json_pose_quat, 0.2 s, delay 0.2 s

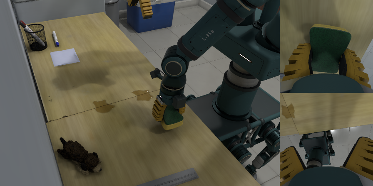R 474 -194 994, 0 0 -100, 0 -100 0, 87. L 539 162 809, 0 0 -100, -100 3 0, 50. Camera 893 639 1381, -35 -68 -64, -90 44 3
{"right": {"position": [0.474, -0.194, 0.994], "rotation": [0.000, 1.000, 0.000, 0.000], "gripper": 0.087}, "left": {"position": [0.539, 0.162, 0.809], "rotation": [0.001, -0.696, 0.718, -0.001], "gripper": 0.050}}

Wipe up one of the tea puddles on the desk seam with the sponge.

{"right": {"position": [0.474, -0.194, 0.995]}, "left": {"position": [0.511, 0.070, 0.803], "rotation": [0.000, -0.701, 0.714, 0.000], "gripper": 0.047}}
